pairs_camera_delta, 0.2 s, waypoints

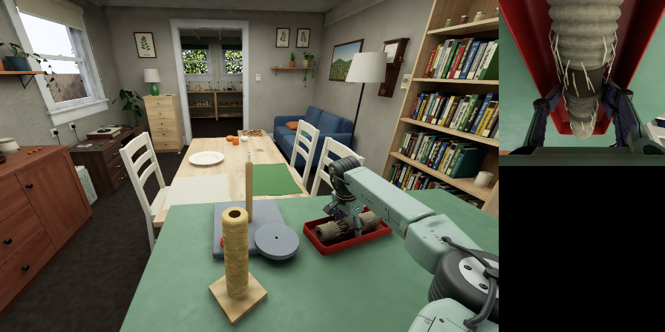R 351 212 714, 30 82 49, -34 -39 86, 66. Base. Camera 523, 0 -91 -42

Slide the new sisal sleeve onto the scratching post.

position x=+0 y=+0 z=+0 | base forward=+0 left=+0 turn_left=+0.0
